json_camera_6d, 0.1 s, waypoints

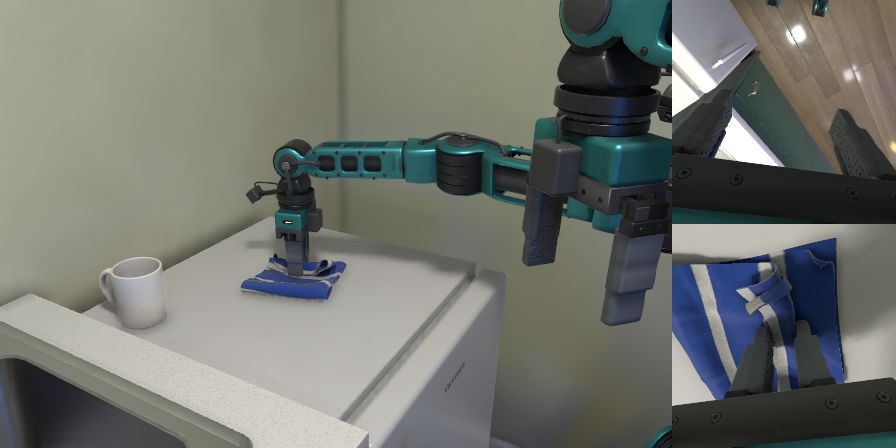R -71 79 1114, 1 93 38, 26 -37 89, 24. L 197 43 479, 1 93 38, 28 36 -89, 94. Camera 511, -1 -93 -38
{"right": {"position": [-0.071, 0.079, 1.114], "rotation": [-0.966, -0.087, 0.243, 0.258, -0.368, 0.893], "gripper": 0.024}, "left": {"position": [0.197, 0.043, 0.479], "rotation": [0.961, -0.116, 0.252, 0.277, 0.358, -0.892], "gripper": 0.094}}

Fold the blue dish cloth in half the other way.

{"right": {"position": [-0.072, 0.058, 1.105], "rotation": [-0.990, -0.040, 0.132, 0.137, -0.376, 0.916], "gripper": 0.042}, "left": {"position": [0.197, 0.043, 0.479], "rotation": [0.961, -0.117, 0.252, 0.277, 0.358, -0.892], "gripper": 0.094}}
